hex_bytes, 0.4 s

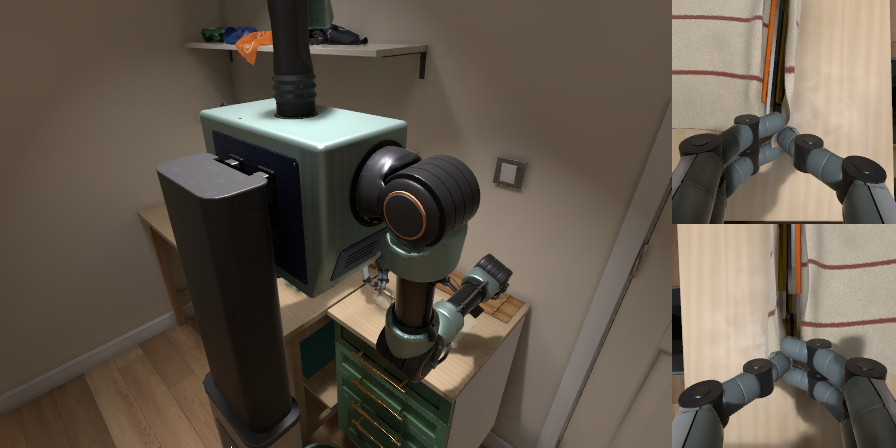R 281 739 768, -29 92 26, 73 4 68, 0, tips 0 -4 142, 12 6 145, -12 6 145. L 117 740 945, 28 91 -32, -73 -1 -68, 0, tips 0 3 143, 12 -7 146, -12 -8 146. Base. Camera 816, -1 48 88, 100 3 0

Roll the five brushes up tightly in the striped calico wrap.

7E48B984D8A67F3846FFF8008008008008008008008008007CE74084B75F7B07B5FFF800800800800800800800800800800800800
